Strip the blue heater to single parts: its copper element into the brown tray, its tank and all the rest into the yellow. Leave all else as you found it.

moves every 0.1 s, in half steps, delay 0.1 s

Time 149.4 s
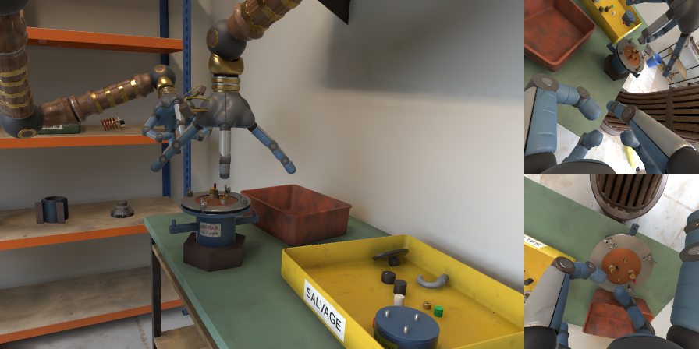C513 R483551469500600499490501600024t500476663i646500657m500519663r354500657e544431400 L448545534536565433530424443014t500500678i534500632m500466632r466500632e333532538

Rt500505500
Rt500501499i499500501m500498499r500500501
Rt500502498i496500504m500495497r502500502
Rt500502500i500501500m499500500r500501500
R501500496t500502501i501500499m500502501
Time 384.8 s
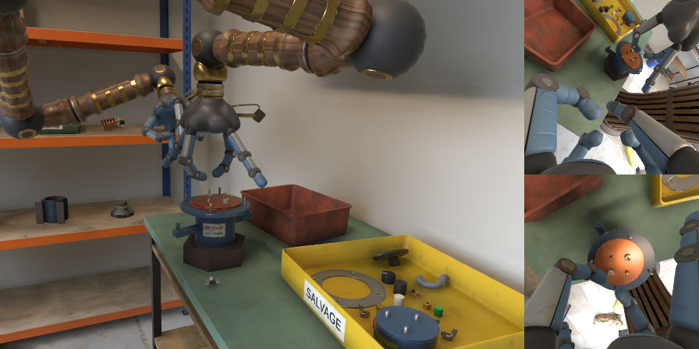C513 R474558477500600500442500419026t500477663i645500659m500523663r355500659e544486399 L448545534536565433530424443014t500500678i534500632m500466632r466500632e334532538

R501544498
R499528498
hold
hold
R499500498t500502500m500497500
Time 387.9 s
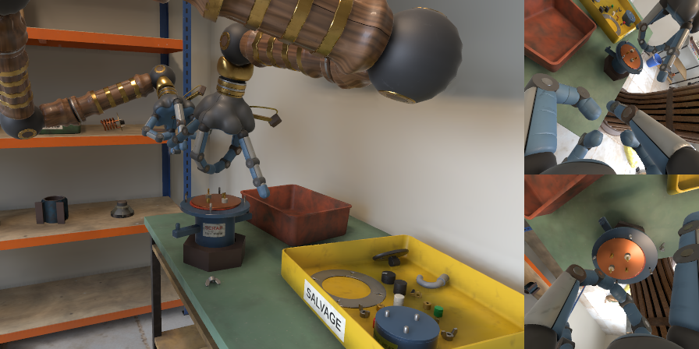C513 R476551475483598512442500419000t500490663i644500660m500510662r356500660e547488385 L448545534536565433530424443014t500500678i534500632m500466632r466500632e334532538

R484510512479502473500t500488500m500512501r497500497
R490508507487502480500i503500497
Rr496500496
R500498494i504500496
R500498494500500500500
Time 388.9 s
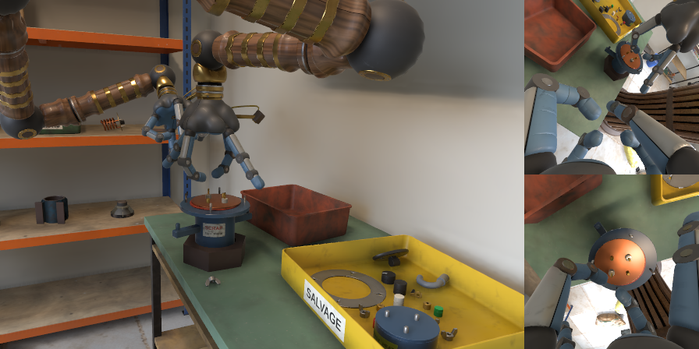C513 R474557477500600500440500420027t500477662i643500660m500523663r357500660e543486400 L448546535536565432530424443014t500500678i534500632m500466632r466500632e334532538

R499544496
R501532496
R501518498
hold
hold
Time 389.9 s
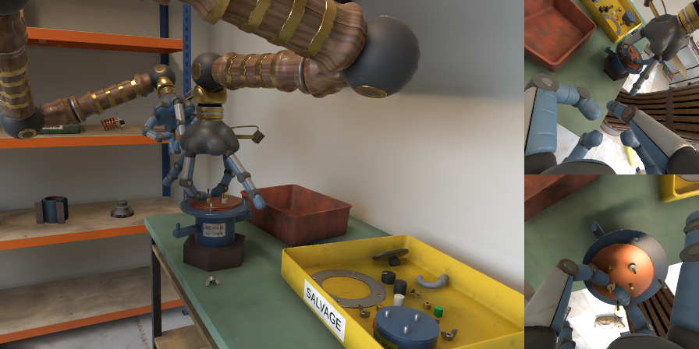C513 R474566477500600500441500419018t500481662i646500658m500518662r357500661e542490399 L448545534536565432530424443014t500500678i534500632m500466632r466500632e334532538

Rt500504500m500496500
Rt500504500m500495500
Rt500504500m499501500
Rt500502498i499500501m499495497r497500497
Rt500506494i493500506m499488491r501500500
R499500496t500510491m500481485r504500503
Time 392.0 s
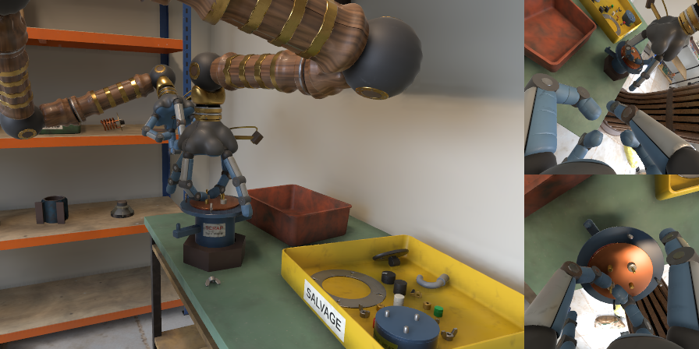C513 R473566475500600500440500420008t500486662i616500677m501513662r377500674e543490397 L448545534536565432530424443014t500500678i534500632m500466632r466500632e334532538

R501462498506500508500e510486480
R501458496509500511500
R504458495511500513500
R504460493510500515500
R507462492512500516500
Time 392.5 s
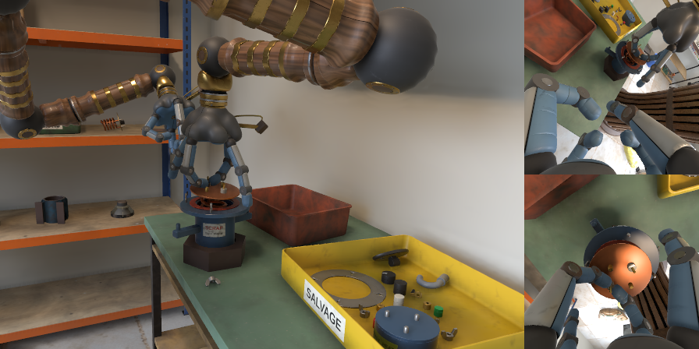C513 R474557475491599507440500420008t500486662i615500677m500513662r382500677e546489388 L448545534536565432530424443014t500500678i534500632m500466632r466500632e334532538

R511464491514500517500
R512466487513500518500
R515466485513500518500
R515464485513500518500
R514464487513500518500
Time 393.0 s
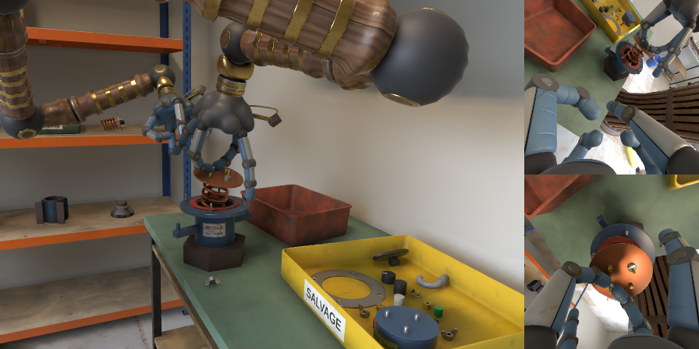C513 R477547473475595519440501420008t500486662i615500677m500513662r382500677e547493369 L448545534536565432530424443014t500500678i534500632m500466632r466500632e334532538

R514468487511500518500
R515468485512500516500t500512490m500483486r499500499
R515466485509500513500
R512464487506500508500e500494471
R512464489503500505500r502500500e505484483
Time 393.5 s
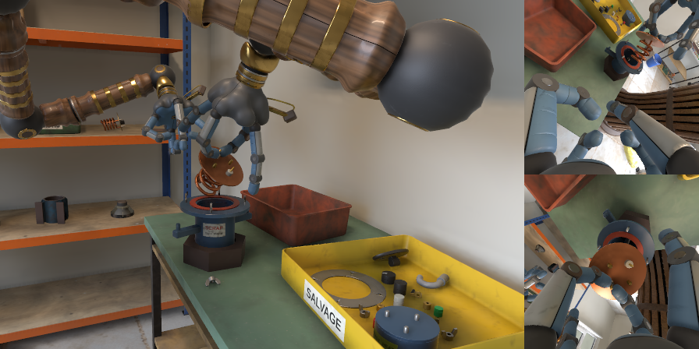C513 R480538470462588528440500420008t500486662i615500677m501512662r382500676e545496355 L448545534536565433530424443014t500500678i534500632m500466632r466500632e334532538

R512466489503500503500
R512462495501500502500
R513458506501502502500
R525468534499510502500
R540484562500518500500
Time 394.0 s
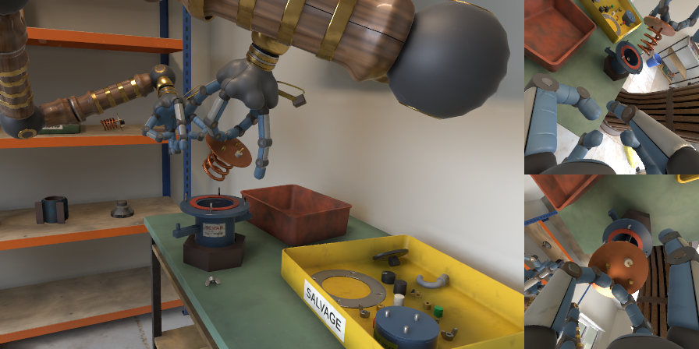C513 R484529471460586531439500421008t500486662i615500677m502512662r384500676e547492355 L448545534536565433530424443014t500500678i534500632m500466632r466500632e334532538

R550498581501528498500e506488552
R552508588501534498500e505488554
R553516590501538498500e500498556
R553520590501540498500e498502558
R554524588501538498500e495502559
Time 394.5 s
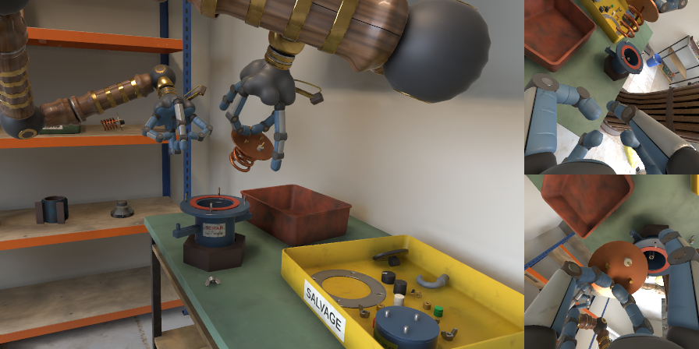C513 R498531495471587539419499441007t500486662i615500677m502512662r384500676e548490371 L448545534536565433530424443014t500500678i534500632m500466632r466500632e334532538

R554526588501538498500e493506560
R552528588501540498500t500513490m497483487r501500501e490508564
R552528588501540498500e489504568
R554528588501538496500e486502569
R554528588501538496500e481504574
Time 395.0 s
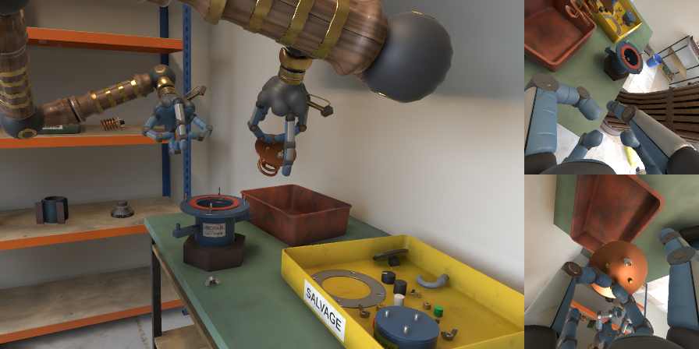C513 R513539520486588545404498473007t500486663i615500677m502513663r384500677e545491389 L448546534536565433530424443014t500500678i534500632m500466632r466500632e334532538

R549526583501534498500e479502573
R545522575502526499500e478500569
R537516559503516497500e482498555
R525510536
R512504516
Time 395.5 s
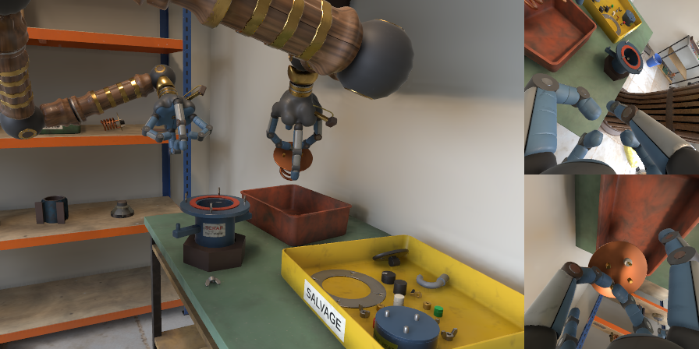C513 R526546541497589546400499496007t500486663i615500677m501513663r385500677e540491404 L448546535536565432530424443014t500500678i534500632m500466632r466500632e334532538

R503498503
hold
hold
R499518498
R500538500
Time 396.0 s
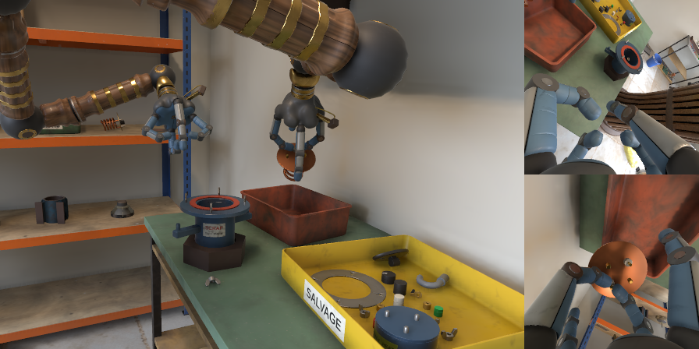C513 R527547542498588547400500496007t500486663i615500677m501513663r385500677e540492405 L448545534536565433530424443014t500500678i534500632m500466632r466500632e334532538

R499554502
R499556502
R496562501e485528508
R500560500e485526508
R498554499e485524508
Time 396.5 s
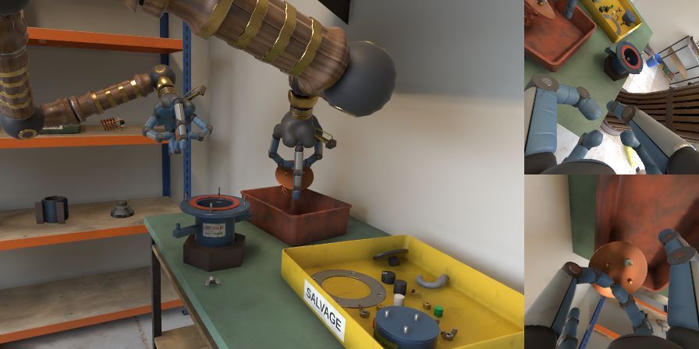C513 R527564544498588547400500496007t500486663i615500677m501513663r385500677e536500406 L448545534536565433530424443014t500500678i534500632m500466632r466500632e334532538

R499544498
R497532495
R500520494
R501510488
R501508482
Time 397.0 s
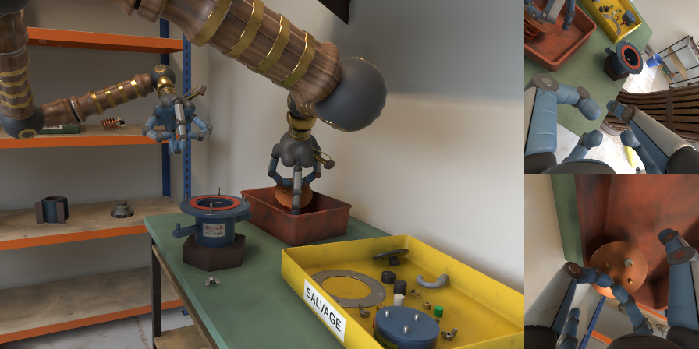C513 R527574543498588547400500496007t500486663i615500677m501513663r385500677e534504405 L448545534536565432530424443014t500500678i534500632m500466632r466500632e334532538

R500504479
R500502477
R500502477
R500506477
R500508479
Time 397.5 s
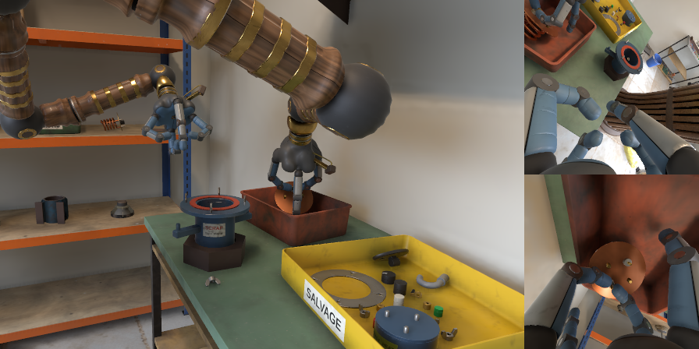C513 R527576538498588547400500496007t500486663i615500677m501513663r385500677e535506400 L448545534536565432530424443014t500500678i534500632m500466632r466500632e334532538

R500512479
R499514481
R501516484
R498514491
hold
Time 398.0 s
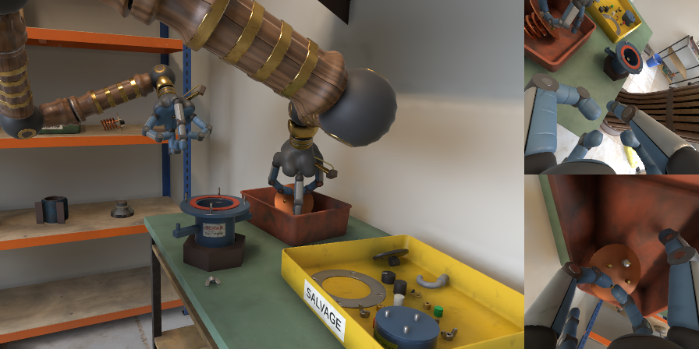C513 R527578534498588548400500496007t500487663i615500677m499513663r385500677e536508396 L448545534536565433530424443014t500500678i534500632m500466632r466500632e334532538

R498504499
hold
R499498498t500509492m499486490
Rt500503498m500495497
Rt500499500m500501500
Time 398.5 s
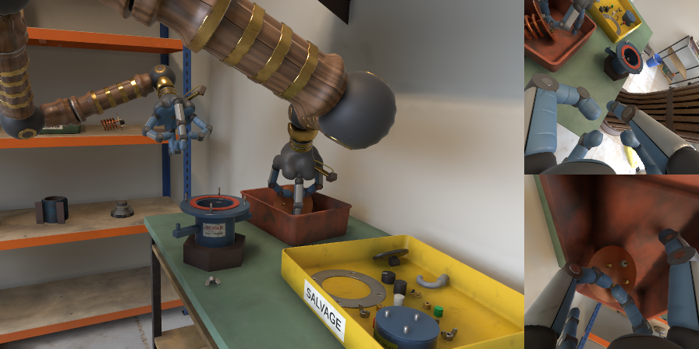C513 R527579534498588547400500496007t500487662i615500677m499513663r385500677e535509396 L448545534536565433530424443014t500500678i534500632m500466632r466500632e334532538

Rt500498500m500502500
Rt500497500m500503500
Rt500496500i506500497m500505500r494500497
Rt500493500i516500491m500507500r483500491
Ri517500491r483500491
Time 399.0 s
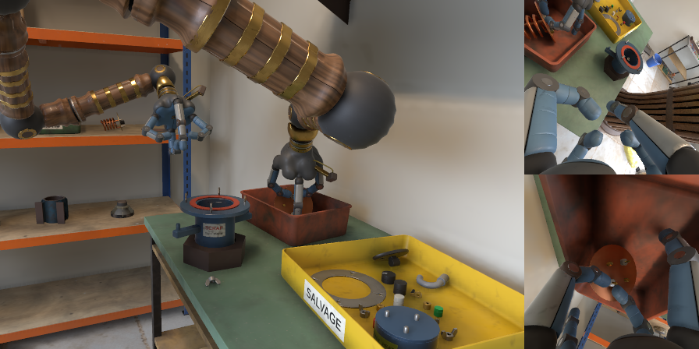C513 R527579534498588547400500496014t500483663i618500676m499517663r382500676e535508397 L448545534536565432530424443014t500500678i534500632m500466632r466500632e334532538

Ri517500490r484500490
Ri514500491r485500489
R499494496i513500490r487500490
R499478496
R501458498r496500496e511476505
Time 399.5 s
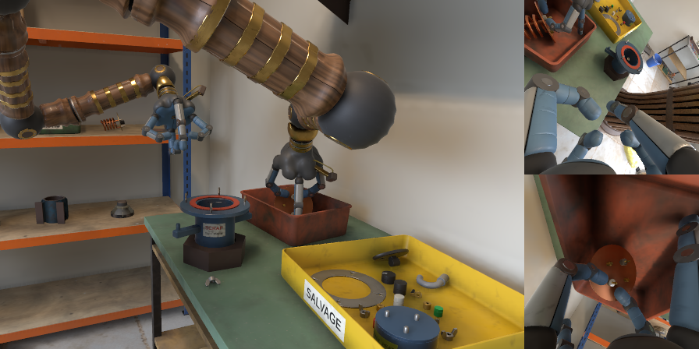C513 R527578534498588547400500496024t500478663i643500661m499521663r357500660e536508396 L448545534536565432530424443014t500500678i534500632m500466632r466500632e334532538

R501442498i504500496r498500498
R499434498
R499432498
R501432496
R499432496
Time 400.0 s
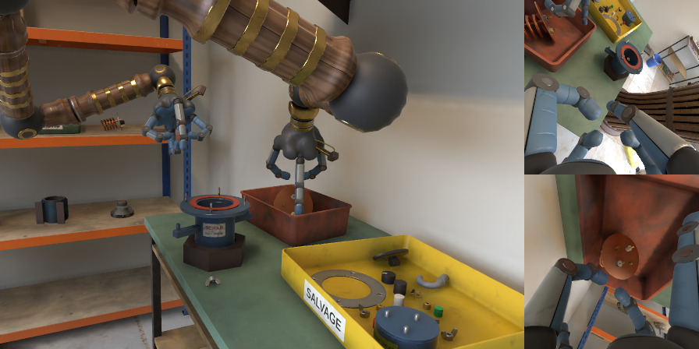C513 R527562534498588547400500496024t500478663i643500660m499521663r354500657e540500396 L448545534536565432530424443014t500500678i534500632m500466632r466500632e334532538

R495436490498502499500e513464506
R482446468494508500500e514468496
R468458445491514502500e513478483
R460470430487522501500i505500496
R455482425483528501500
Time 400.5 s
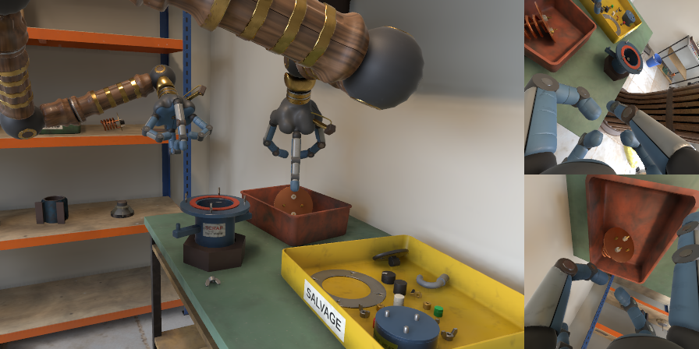C513 R522548526502590543400500504024t500478663i643500660m499521663r354500657e543493393 L448545534536564432530424443014t500500678i534500632m500466632r466500632e334532538

R454492422480530503500i503500497
R454496422480530505500
R454498420480530505500e502496499
R454502420480530505500e502496499
R454502420481530507500
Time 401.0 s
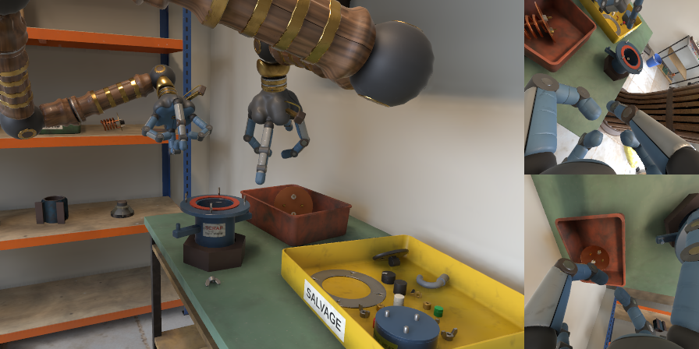C513 R510546504509596527405500532024t500478663i646500657m499521663r354500657e544492390 L448546534536565432530424443014t500500678i534500632m500466632r466500632e334532538

R454504420481530509500
R456504421481530509500
R456506423483530510500e504494493
R456506421482530511500e510478488
R456506421482528511500e516468482
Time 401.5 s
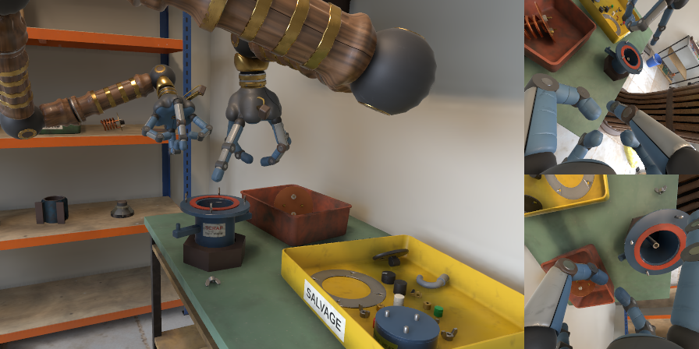C513 R498548483507599510419500558024t500478663i646500657m499521663r354500657e545493386 L448545534536565432530424443014t500500678i534500632m500466632r466500632e334532538

R456504421487524511500e515468475
R458506423489520509500e508492473
R466504438492512506500e503506476
R477504458e499512483
R488502478497502503500e498506491
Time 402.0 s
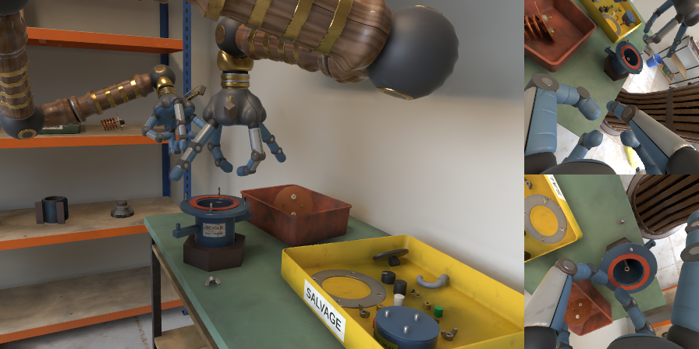C513 R488549464501600501430500572024t500478663i646500657m499521663r354500657e547490379 L448545534536565432530424443014t500500678i534500632m500466632r466500632e334532538

Re499504498
hold
hold
R499522498500498500500
R498548499
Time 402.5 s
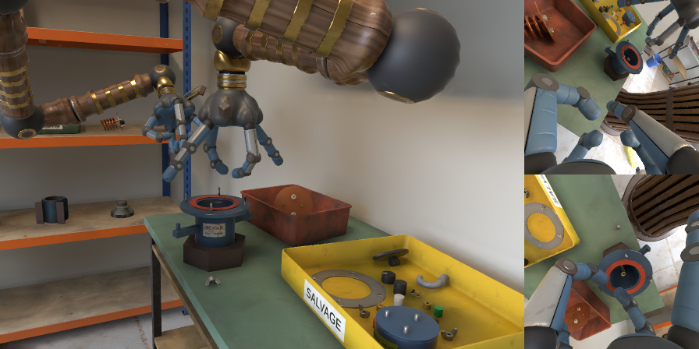C513 R487550463500600500431500572024t500478663i646500657m499521663r354500657e546492379 L448545534536565432530424443014t500500678i534500632m500466632r466500632e334532538

R498564499
R498566499
R499556498
R499542498
R501522498
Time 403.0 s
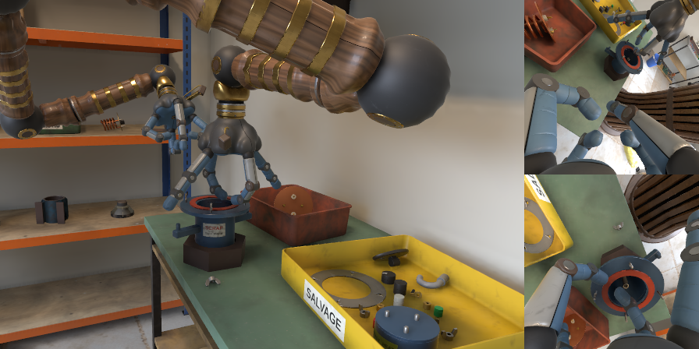C513 R486566463500600499430500572024t500478663i646500657m499521663r354500657e544500377 L448545534536565433530424443014t500500678i534500632m500466632r466500632e334532538

hold
hold
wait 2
Rt500504501m501495500
hold
Rt500505500m500495500
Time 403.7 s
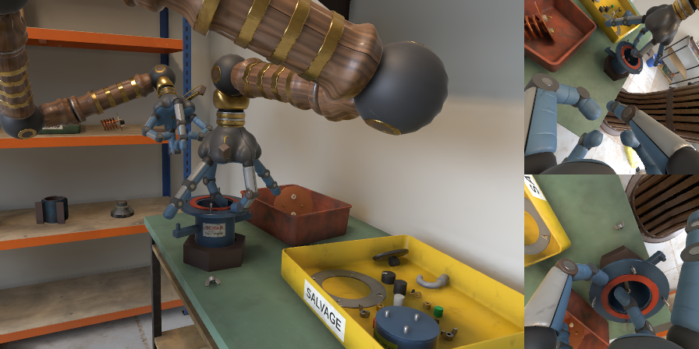C513 R487568464500600500430500572018t500481663i646500657m500518663r354500657e543500377 L448545534536565432530424443014t500500678i534500632m500466632r466500632e334532538

Rt500505500m500494500
R499500498t500505500m500495500
Rt500505500m500494499
Rt500505500m500494499
Rt500500499m500499499
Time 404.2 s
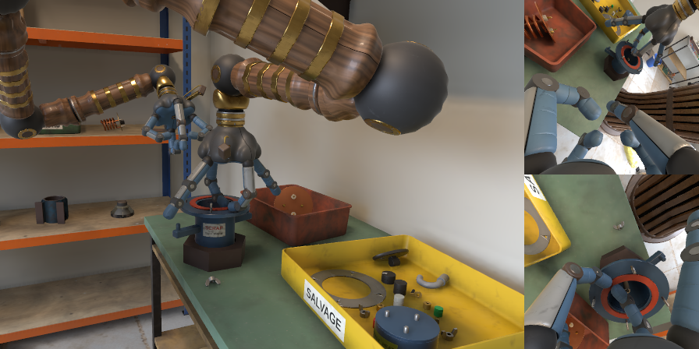C513 R487568464500600500430500572006t500487663i646500657m500512664r354500657e543500377 L448545534536565432530424443014t500500678i534500632m500466632r466500632e334532538

Rt500502498i498500502m500496497r502500502
Rt500503497i493500506m500494495r507500506
hold
R499498498i492500506r508500506
R499488496i492500506r507500506
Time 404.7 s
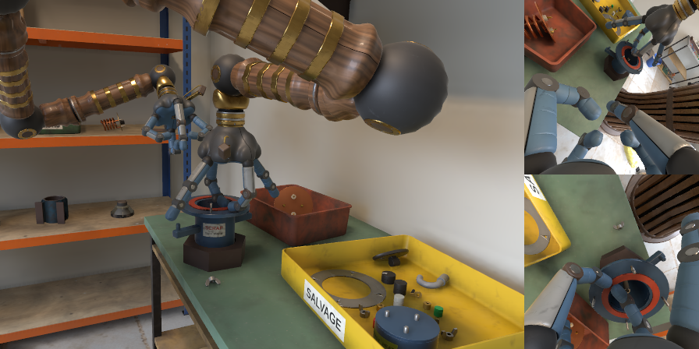C513 R486568464500600500430500572006t500487663i640500663m500512663r361500663e543500377 L448545534536565432530424443014t500500678i534500632m500466632r466500632e334532538

R499472496i492500506r508500505e507482504
R501460498i493500505r506500504
R499456498i495500504r500500499
R504454495502498501500
R510452493
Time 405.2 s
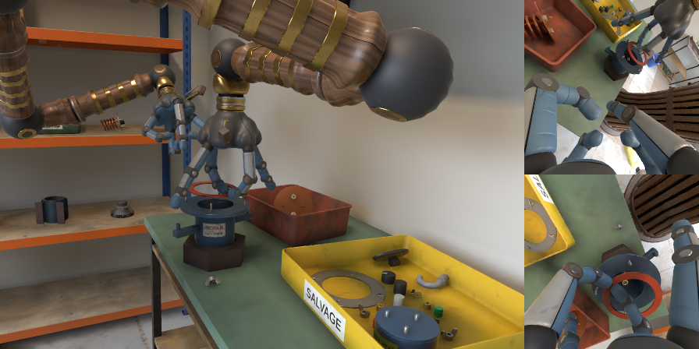C513 R487558463500600500430500571005t500487663i631500670m501512663r371500671e545495377 L448545534536565432530424443014t500500678i534500632m500466632r466500632e334532538

R533460480500496500500i501500499r493500495
R564476466500490500500
R586492456500486500500
R594506450500484500500i499500500e507476410
R595516451500482500500e503476411
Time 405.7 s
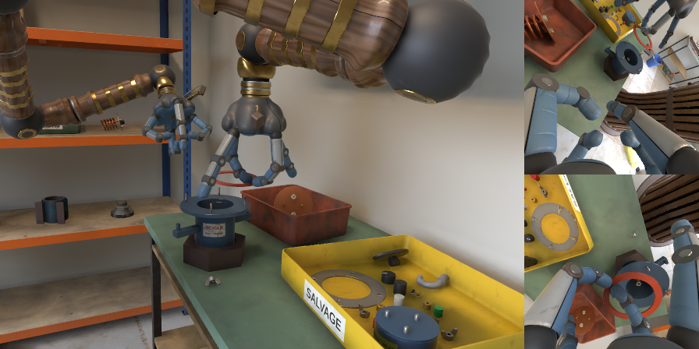C513 R504553455500600501423500564005t500487663i631500669m501512663r367500668e548489360 L448545534536565432530424443014t500500678i534500632m500466632r466500632e334532538

R595522452500480500500
R595524452500480500500
R594528450499480498500
R593532452501480498500
R591538453501480498500
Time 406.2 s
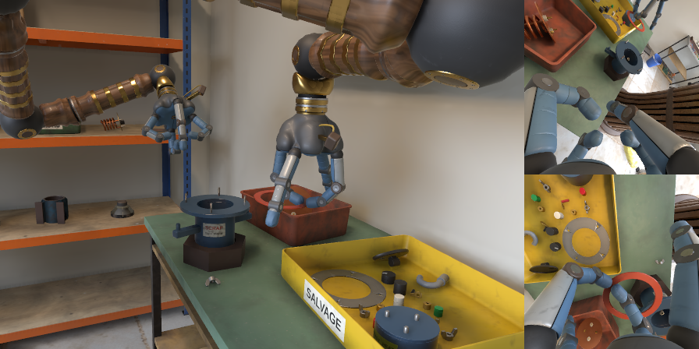C513 R530561442499600500412499547005t500487663i630500669m501512663r367500668e546486339 L448545534536565433530424443014t500500678i534500632m500466632r466500632e334532538

R588546455501482498500e488496455
R583554459501482498500e489502466
R573566463501482498500t500504497i499500501m498495497e488514476
R559580469501484498500e489522487
R542584479501488498500
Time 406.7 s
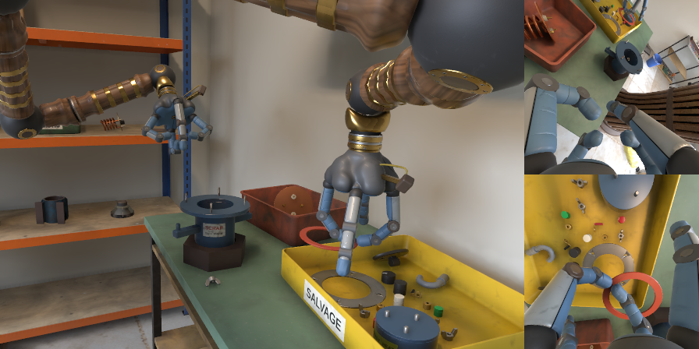C513 R552578431499600500405499531005t500487663i629500670m500512663r367500668e542488329 L448545534536565433530424443014t500500678i534500632m500466632r466500632e334532538

R520580489
R504566495t500505496i497500502m499494495r499500499
R498550499501500498500i495500503m499493495r501500500
R498532501t500506495i494500503m499492494r501500501
Ri494500503r501500500
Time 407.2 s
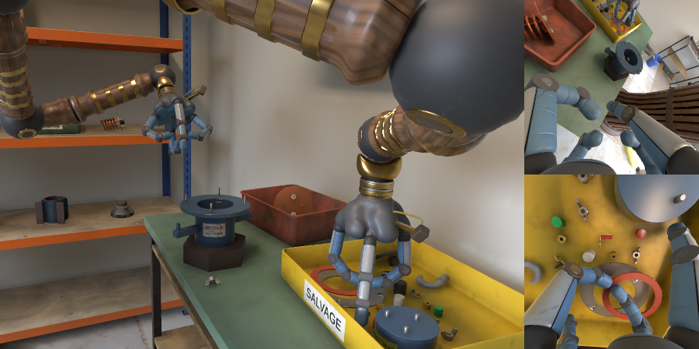C513 R555594430500600500404500529005t500487663i625500673m500512663r371500671e540496330 L448545534536565433530424443014t500500678i534500632m500466632r466500632e334532538

Ri494500503r499500499
R499498498t500506496i494500503r499500499
hold
Rt500503498i499500500m499496498r497500498
Rt500500499i503500498m500499500r498500499
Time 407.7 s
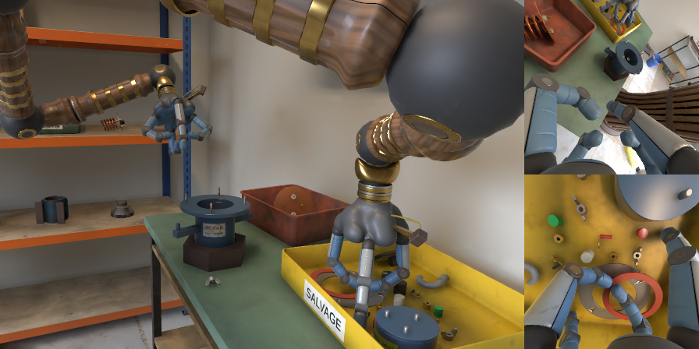C513 R555595430500600500404500529005t500487663i617500676m500512663r375500674e540496330 L448545534536565433530424443014t500500678i534500632m500466632r466500632e334532538

R498498499500498500500t500499500i504500498m500501500
Rt500498500m500502500
Rt500497500m500503499
Rt500496500i502500499m500504500r498500499
R501490498t500493500i511500494m500508500r491500494
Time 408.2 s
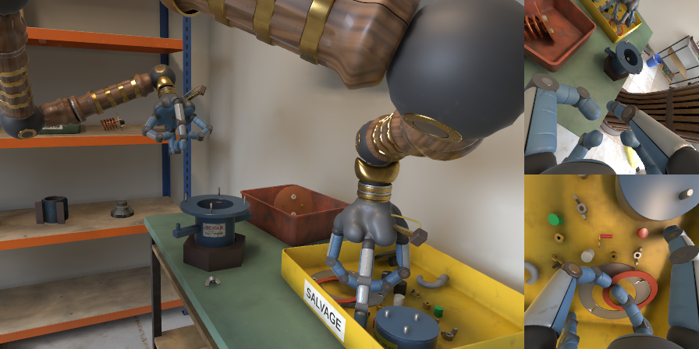C513 R555595430500600500404500528011t500484663i622500674m500514663r373500673e540496331 L448545534536565433530424443014t500500678i534500632m500466632r466500632e334532538

R499474498t500495500i517500489r488500491
R499454498500502500500i518500488r491500494
R498440499i514500490m500502500r488500491
R498442499i509500493e509468496
R498452499r491500492e509472498
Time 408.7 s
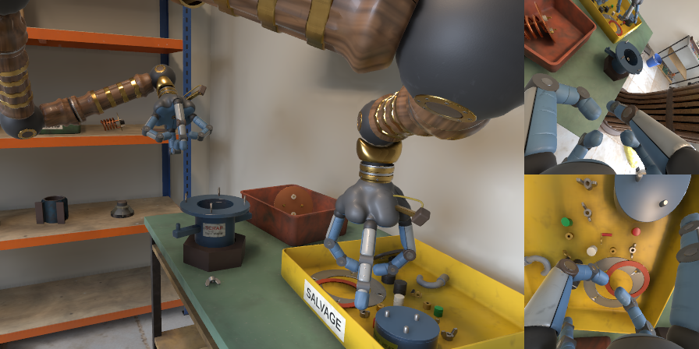C513 R555583430500600500404500529023t500479663i643500660m500521663r360500663e541490329 L448545534536565432530424443014t500500678i534500632m500466632r466500632e334532538

R500468500i502500498e506482500
Rr497500497
Ri501500499
Rr499500499
hold
Rt500496503m500503503
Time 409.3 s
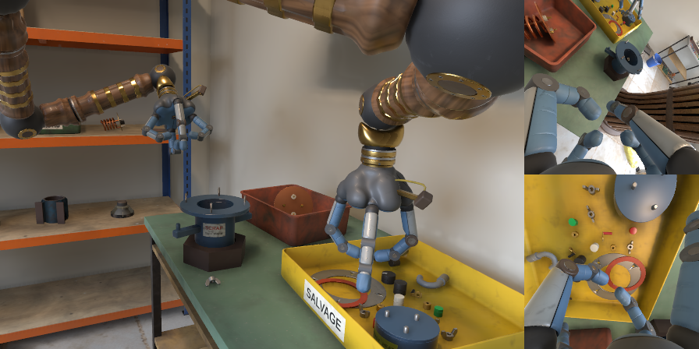C513 R555579430500600500404500529023t500479663i646500658m500521663r354500658e542488328 L448545534536565433530424443014t500500678i534500632m500466632r466500632e334532538

R499498498t500477514m500522514
Rt500448520m500550520
Rt500430514m500574514
Rt500439503m500568503
Rt500459495m500544495
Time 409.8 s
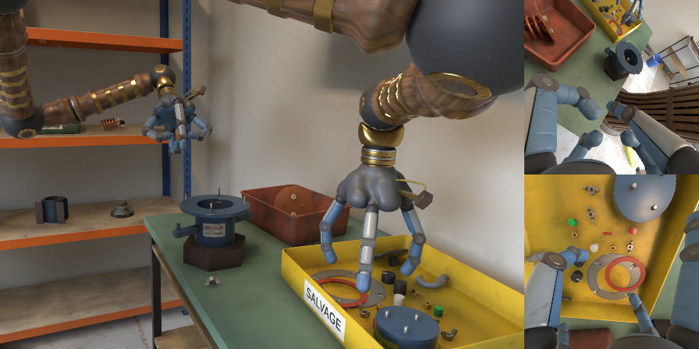C513 R555579430500600500404500529162t500409683i646500658m500590684r354500658e542488328 L448545534536565433530424443014t500500678i534500632m500466632r466500632e334532538

Rt500481496
hold
hold
Rm500501500
hold
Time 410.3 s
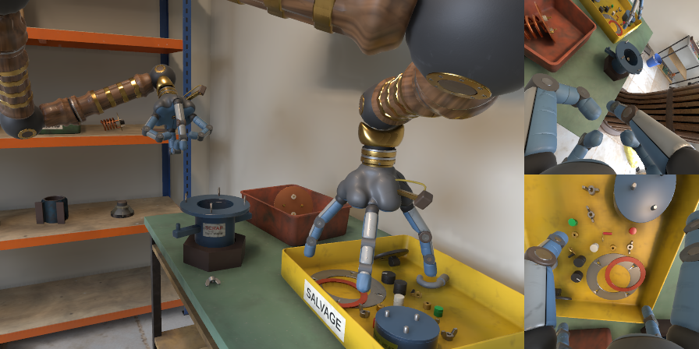C513 R555579430500600500404500529196t500390679i646500658m500609679r354500658e542488328 L448545534536565433530424443014t500500678i534500632m500466632r466500632e334532538

R496492499t500510500m500494500
R496480501t500513500m500488500
R493470502501502498500t500512500m500488500
R486464506t500508500m500489500
R477458508500504500500t500505500m500489500
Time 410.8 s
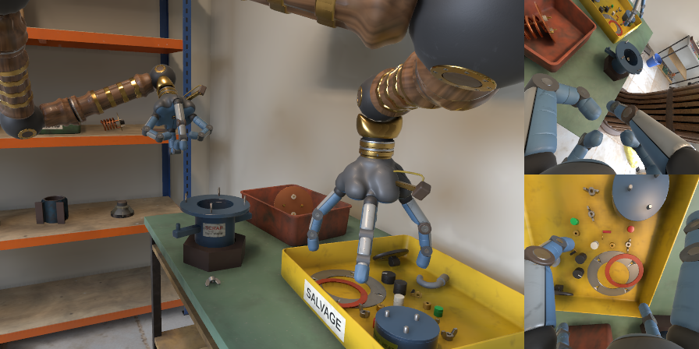C513 R553573431501600500404501530173t500404679i646500658m500596679r354500658e543485328 L448545534536565433530424443014t500500678i534500632m500466632r466500632e334532538

R471454513499508502500t500504500m500488500
R463454519499510502500t500505500m500489500
R454460524500510500500t500507500m500488500
R446466528500510500500t500508500m500488500e513490529
R442470527500512500500t500508500m500488500
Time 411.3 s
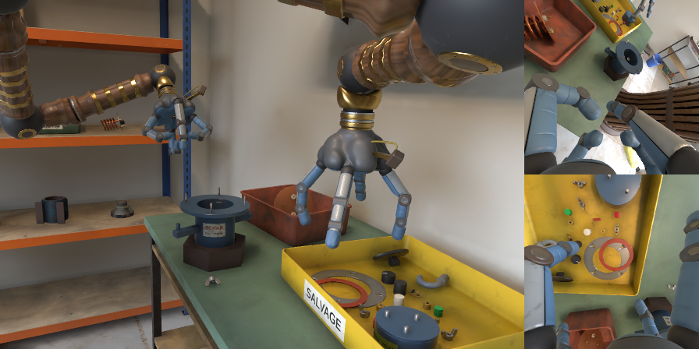C513 R542562437501600500408501538146t500414679i646500658m500579679r354500657e545482333 L448545534536565433530424443014t500500678i534500632m500466632r466500632e334532538

R442474527500512500500t500508500m500488500
R442476529499512502500t500508500m500488500
R439480530499512502500t500508500m500488500
R439484530499512502500t500508500m500488500
R439486530502510501500t500508500m500488500
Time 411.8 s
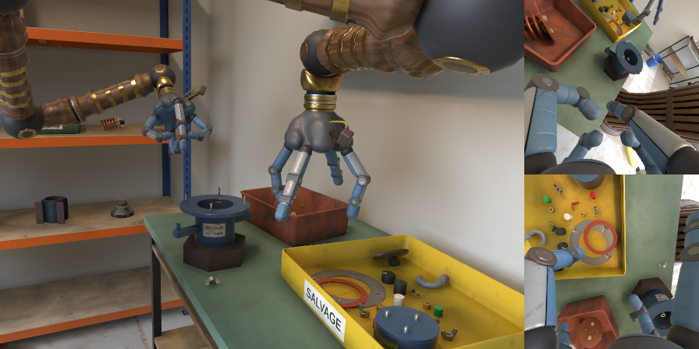C513 R526556445501600500413501549116t500426679i646500658m500561679r354500657e547484343 L448545534536565433530424443014t500500678i534500632m500466632r466500632e334532538

R439488530502510501500t500511500m500488500
R437488530500512500500t500512500m500488500e507506556
R437490530499512502500t500512500m500488500e506504560
R437490530499512502500t500513500m500487500
R439492530500512500500t500513500m500487500
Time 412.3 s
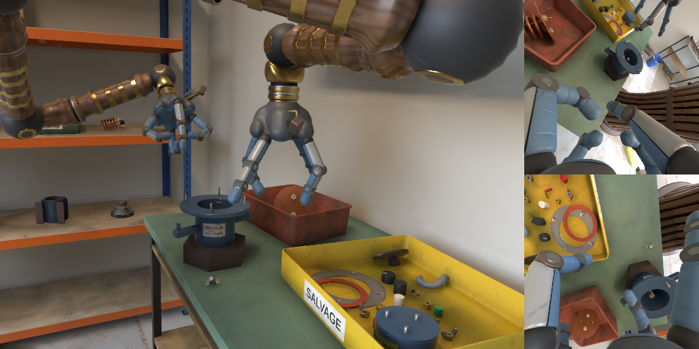C513 R510553454500600500419500559081t500444679i646500658m500543679r354500657e549486358 L448545534536565433530424443014t500500678i534500632m500466632r466500632e334532538

R439492530502512501500t500513500m500487500
R437492530502510501500t500513500m500487500
R437490530500510500500t500513500m500487500
R439492530500512500500t500513499m500487499
R442492529500510500500t500513499m500488499
